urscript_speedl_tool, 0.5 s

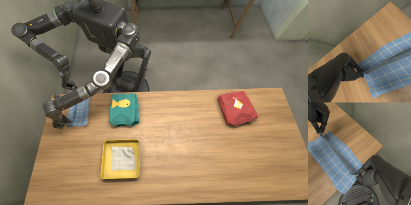R -565 1029 584, 53 83 -15, -80 44 -41, 0, tips 11 41 124, 18 49 125, 6 45 63, -10 43 56, -22 42 51. L -559 1025 338, 44 90 0, 89 -44 14, 0, tips 14 -40 126, 16 -53 126, 6 -45 63, -10 -43 56, -22 -42 51. Base. Camera 1074, -1 91 42, 100 1 0

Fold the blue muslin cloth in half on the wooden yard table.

speedl(in_tool([0.002, -0.001, 0.002, 0.00, 0.00, 0.00]), a=5) # right
rq_move(254) # right
set_thumb([0.000, 0.000, 0.000]) # right
set_index([0.000, 0.000, 0.000]) # right
set_middle([0.000, 0.000, 0.000]) # right
set_ring([0.000, 0.000, 0.000]) # right
set_little([0.000, 0.000, 0.000]) # right
speedl(in_tool([-0.001, 0.001, 0.001, 0.00, 0.00, 0.00]), a=5) # left
rq_move(255) # left
set_thumb([0.000, 0.000, 0.000]) # left
set_index([0.000, 0.000, 0.000]) # left
set_middle([0.000, 0.000, 0.000]) # left
set_ring([0.000, 0.000, 0.000]) # left
set_little([0.000, 0.000, 0.000]) # left
set_base([0.000, 0.000, 0.000])
